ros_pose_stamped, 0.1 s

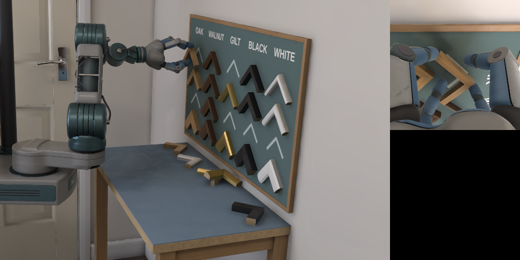R 536 391 369, 96 29 1, 20 -68 71, 84, tips 0 -51 157, 34 0 154, 0 53 158, -34 0 154. Base. Camera 406 -1628 641, 9 96 -27, 100 -7 5
pose: {position: {x: 0.5357, y: 0.3911, z: 0.3686}, orientation: {x: 0.604, y: 0.363, z: 0.688, w: 0.170}}
gripper: {position: 0.0845}
thumb: {thumb_x: 0.0000, thumb_y: -0.0507, thumb_z: 0.1571}
index: {index_x: 0.0338, index_y: 0.0000, index_z: 0.1544}
middle: {middle_x: 0.0000, middle_y: 0.0528, middle_z: 0.1576}
ring: {ring_x: -0.0338, ring_y: 0.0000, ring_z: 0.1543}
base: {forward: 0.0000, left: 0.0000, turn_left: 0.000}

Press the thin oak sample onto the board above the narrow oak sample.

pose: {position: {x: 0.5364, y: 0.3917, z: 0.3672}, orientation: {x: 0.603, y: 0.365, z: 0.688, w: 0.171}}
gripper: {position: 0.0697}
thumb: {thumb_x: 0.0000, thumb_y: -0.0388, thumb_z: 0.1553}
index: {index_x: 0.0340, index_y: 0.0000, index_z: 0.1542}
middle: {middle_x: 0.0000, middle_y: 0.0326, middle_z: 0.1535}
ring: {ring_x: -0.0340, ring_y: 0.0000, ring_z: 0.1542}
base: {forward: 0.0001, left: 0.0000, turn_left: 0.000}
